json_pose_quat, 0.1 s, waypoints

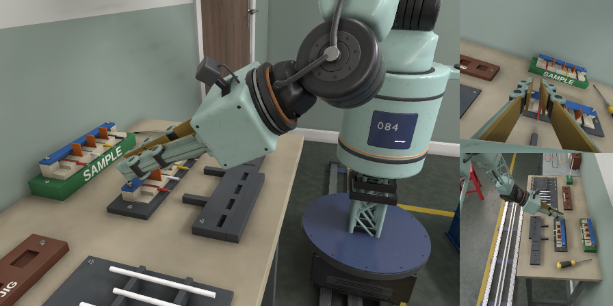R 773 -484 84, -1 -87 -49, -99 -7 15, 17. Base. Camera 1171 -202 336, -85 -27 -46, -29 96 -2
{"arm": {"position": [0.773, -0.484, 0.084], "rotation": [0.388, 0.657, -0.561, 0.321], "gripper": 0.017}, "base": [0.000, 0.000, 0.000]}

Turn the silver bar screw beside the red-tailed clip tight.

{"arm": {"position": [0.773, -0.490, 0.083], "rotation": [0.284, 0.770, -0.538, 0.194]}}
